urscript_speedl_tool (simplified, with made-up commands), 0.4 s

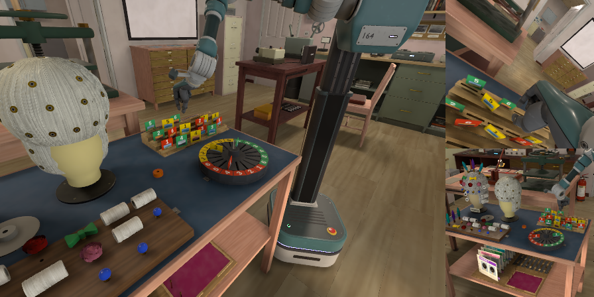R -158 294 824, -8 99 8, -67 -11 74, 6, tips 15 31 124, 15 62 126, 6 43 74, -10 40 66, -21 39 60. Base. Camera 414, 2 50 87, 100 -4 0

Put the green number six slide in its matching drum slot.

speedl(in_tool([0.019, 0.060, 0.025, 0.00, -0.01, 0.12]), a=5)
rq_move(240)
set_thumb([0.000, 0.000, 0.000])
set_index([0.000, 0.000, 0.000])
set_middle([0.000, 0.000, 0.000])
set_ring([0.000, 0.000, 0.000])
set_little([0.000, 0.000, 0.000])
set_base([0.000, 0.000, 0.000])
